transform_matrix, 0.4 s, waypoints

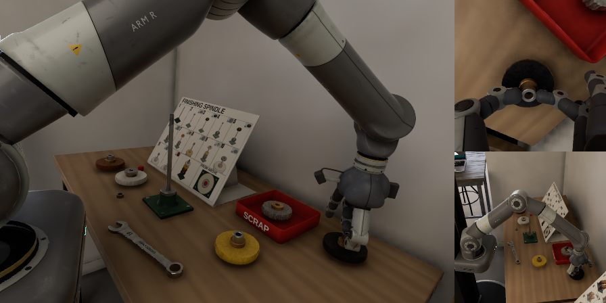R 704 29 43, 4 6 -100, 63 77 7, 20, tips 0 -25 157, 30 99 175, 0 18 159, -30 95 176. Camera 199 -324 374, 42 86 -28, 91 -41 11
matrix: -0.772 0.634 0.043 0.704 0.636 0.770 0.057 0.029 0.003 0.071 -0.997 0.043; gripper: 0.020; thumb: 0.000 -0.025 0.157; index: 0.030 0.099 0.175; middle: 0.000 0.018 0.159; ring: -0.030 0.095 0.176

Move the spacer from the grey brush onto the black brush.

matrix: -0.772 0.634 0.046 0.704 0.636 0.770 0.057 0.028 0.001 0.073 -0.997 0.040; gripper: 0.005; thumb: 0.000 -0.022 0.156; index: 0.030 0.098 0.175; middle: 0.000 0.014 0.157; ring: -0.030 0.095 0.177
